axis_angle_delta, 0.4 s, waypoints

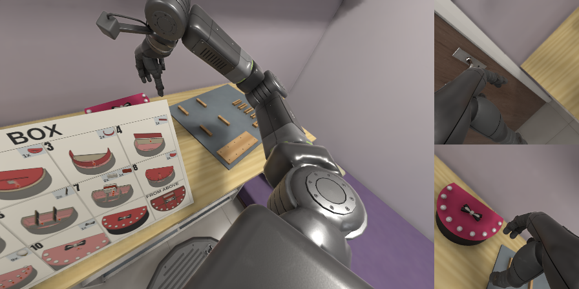R 550 -256 203, 1 0 -100, 100 -7 1, 70, tips 15 4 125, 24 89 126, 6 89 126, -10 40 66, -21 39 60. L 658 377 281, -1 0 -100, -89 45 1, 96, tips 15 13 123, 23 -104 125, 6 -106 126, -10 -40 66, -21 -39 59. Base. Head -47 43. Camera 145 -60 456, 35 -54 -77, -72 -68 14

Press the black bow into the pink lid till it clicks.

right position: -6.5 -4.6 0.5; rotation: 0.02 1.00 0.09 0.6; gripper: 7.0; thumb: 0.0 0.0 0.0; index: 0.0 0.0 0.0; middle: 0.0 0.0 0.0; ring: 0.0 0.0 -0.1; little: 0.0 0.0 0.0
left position: 0.0 0.0 0.0; thumb: 0.0 0.0 0.0; index: 0.0 -0.2 0.0; middle: 0.0 0.0 0.0; little: 0.0 0.0 0.0
base: 0.0 0.0 0.0
